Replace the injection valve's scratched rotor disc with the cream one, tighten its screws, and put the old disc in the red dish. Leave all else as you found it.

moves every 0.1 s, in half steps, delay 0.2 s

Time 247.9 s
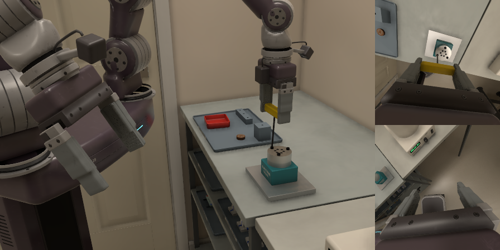C522 R474556359548587490467508406094e411466408 L547581457500600500522500402075e496480473

L500502500
L500502500499506502500
hold
hold
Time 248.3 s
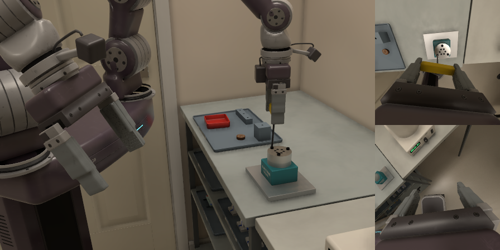C522 R474556359548587490467508406094e411466408 L547581456501600500494500400075e496480473

L500502500499494502500
L502500501499484502500
L500492500500488500500
L500484500500488500500
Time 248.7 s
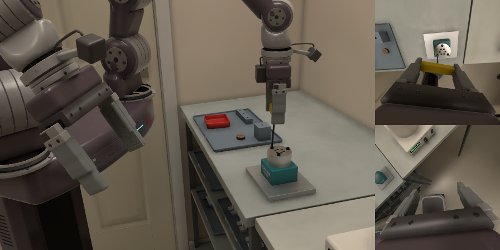C522 R474556359548587490467508406094e411466408 L547581456500600500496500400075e496480473

L506486499500452500500
L510494500501412498500
L513500499501396498500
L513498499501392498500
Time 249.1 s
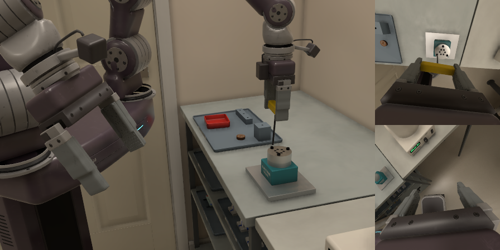C522 R474556359548587490467508406094e411466408 L548579456500600500517500402075e496480473

L511498498500392500500
L510500497500392500500
L510498497502392501500
L509498494503392500500
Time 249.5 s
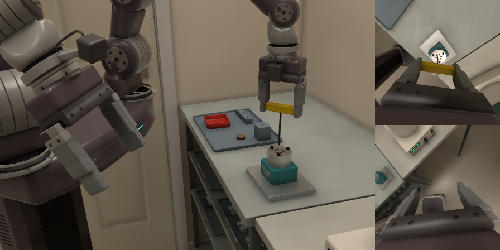C522 R474556359548587490467508406094e411466408 L551579456500600500584500446075e497481473

L510500493503392500500
L509498494500392500500
L505498496500390500500
L501498496500390500500
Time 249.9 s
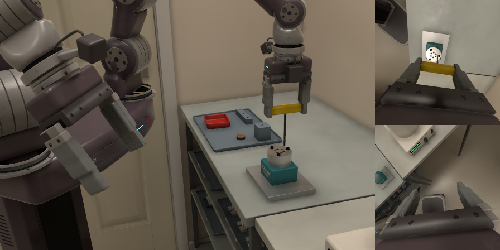C522 R474556359548587490467508406094e411466408 L553579455500600501596500526075e500482472

L498498496501392498500
L498498496501392498500
L498498496500392500500
L500498497500398500500
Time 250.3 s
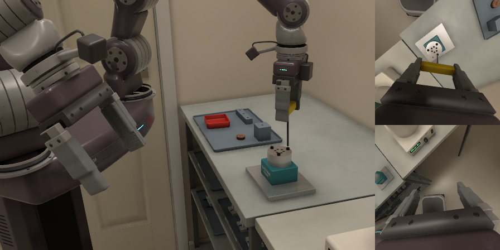C522 R474556359548587490467508406094e411466408 L554579454500600500544500590075e500482471

L500498497500438500500
L498498499500480500500
hold
L499498502500500500500
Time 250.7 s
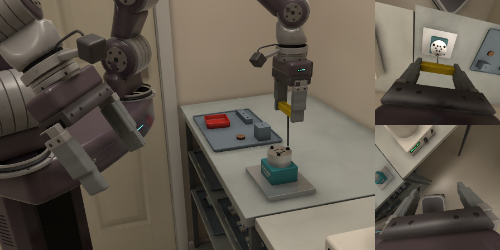C522 R474556359548587490467508406094e411466408 L554579453500600500478500597075e500483471

hold
L497502500
L497504500
L499506502500498500500
L499506502
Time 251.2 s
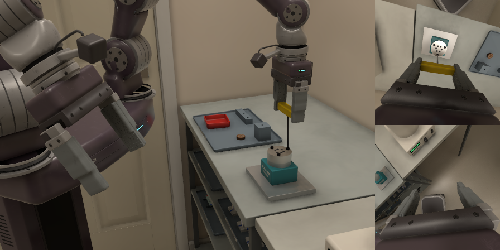C522 R474556359548587490467508406094e411466408 L554579453500600500476500597075e500483471

L499504502
L497504500
hold
hold
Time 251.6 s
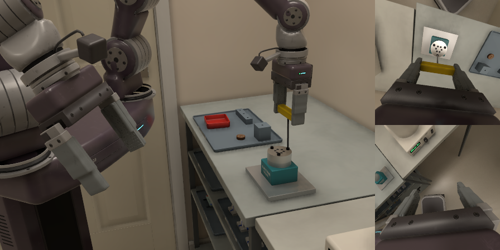C522 R474556359548587490467508406094e411466408 L554581453500600500475500597075e501483471

L497502500500532500500
L498502503499564502500
L498502503499572502500
L498502503500572500500
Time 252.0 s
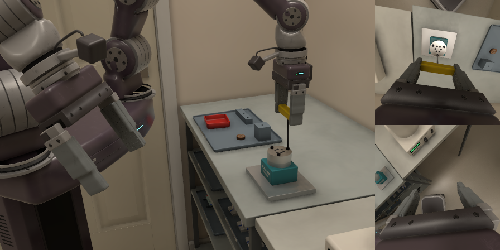C522 R474556359548587490467508406094e411466408 L554581453500600500492500600075e501483471

L498502503500574500500
L499502504499574502500
L500502503499574502500
L500502503500574500500
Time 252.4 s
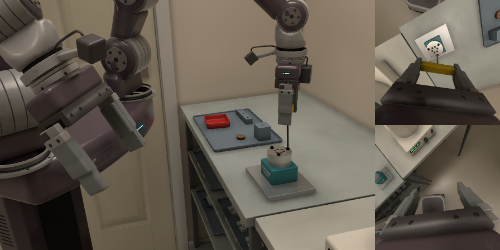C522 R474556359548587490467508406094e411466408 L554581454500600500546500589075e501483471

L499502502500572500500
L500502503500568500500
L499502502500542500500
L499502502500514500500
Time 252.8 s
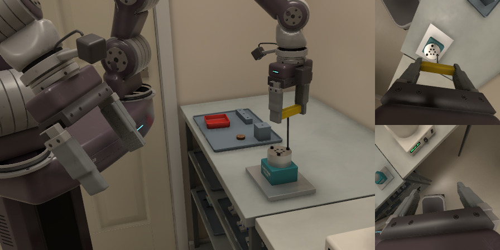C522 R474556359548587490467508406094e411466408 L554581454500600500586500551075e501483471

L499502502500504500500
hold
hold
L499502502500536500500
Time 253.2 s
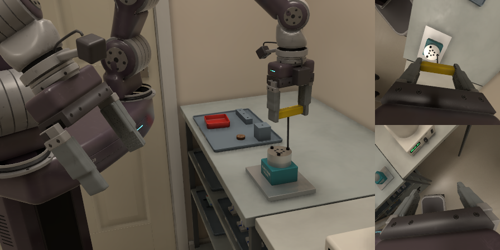C522 R474556359548587490467508406094e411466408 L554581454500600500592500540075e501483471

L500502503500574500500
L502502501500586500500
L502502501500586500500
L502502501500586500500
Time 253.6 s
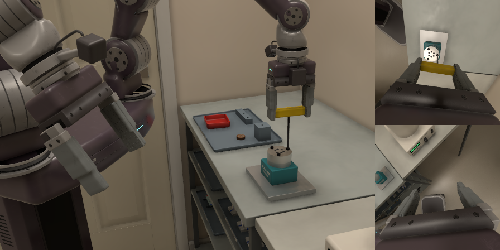C522 R474556359548587490467508406094e411466408 L555581455500600500600500505075e501483471

L502502501500586500500
L501502498498588499500
L501502498498588499500
L501502498500588500500
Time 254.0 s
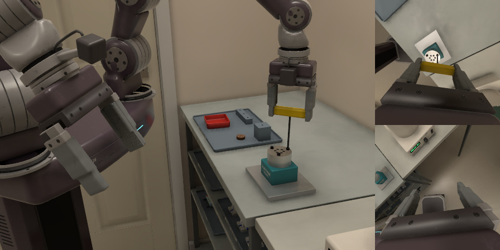C522 R474556359548587490467508406094e411466408 L556581454500600500582500443075e502484471

L501502498500580500500
L500502500500550500500
L499502502498520499500
hold
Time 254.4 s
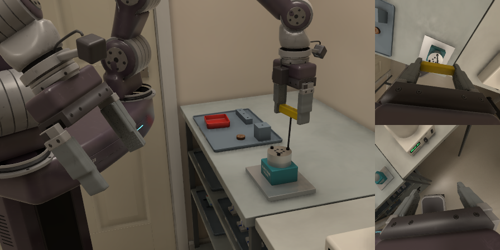C522 R474556359548587490467508406094e411466408 L556581454500600501536501407075e502484471

hold
L500502500500524500500
L501502498500546500500
L501502498499554502500
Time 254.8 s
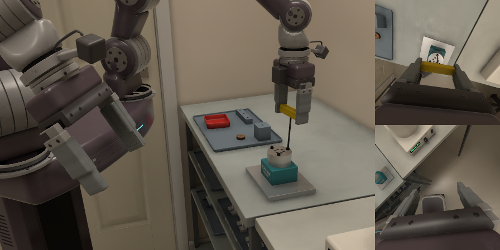C522 R474556359548587490467508406094e411466408 L556581454500600500530500405075e502484471

L500502500499550502500
L500502500500532500500
L500502500500514500500
hold
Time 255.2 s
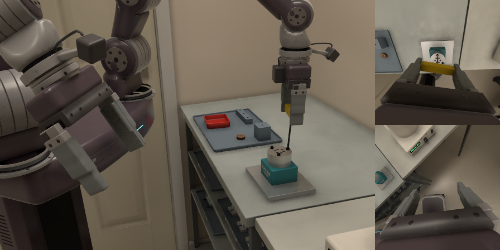C522 R474556359548587490467508406094e411466408 L556581454500600500496500400075e502484471

L499502502
L499502502498502499500
L499502502500494500500
L500500500500484500500
